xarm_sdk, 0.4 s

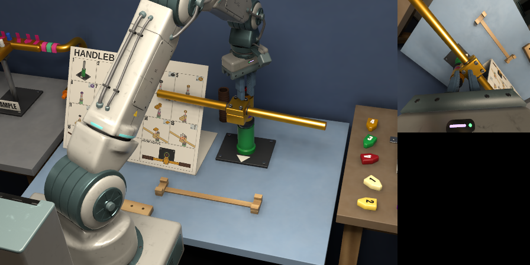R 613 -146 1013, 1 0 -100, -78 62 -1, 20. Base. Camera -553 -461 1860, 73 28 -63, 31 -95 -6
arm.set_servo_cartesian([612.6, -145.8, 1012.6, -179.7, 0.1, -128.4])
arm.set_gripper_position(152)
base.move(0.0, 0.0, 0.0)

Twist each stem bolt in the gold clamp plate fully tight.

arm.set_servo_cartesian([612.7, -145.8, 1003.1, -179.7, 0.1, -128.5])
base.move(0.1, 0.0, 0.0)
